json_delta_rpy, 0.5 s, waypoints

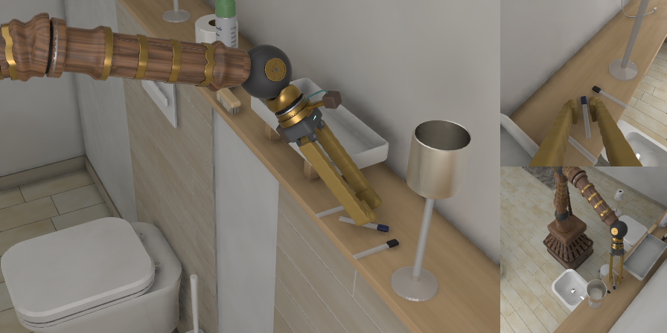R 915 -287 43, 43 -47 -77, -74 -68 0, 24. Camera 218 -1172 934, 37 72 -59, 89 -45 1

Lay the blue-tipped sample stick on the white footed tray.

{"arm": {"position": {"x": 0.6, "y": -4.0, "z": -22.1}, "rotation": {"roll": 0.0, "pitch": -0.2, "yaw": 0.1}}}
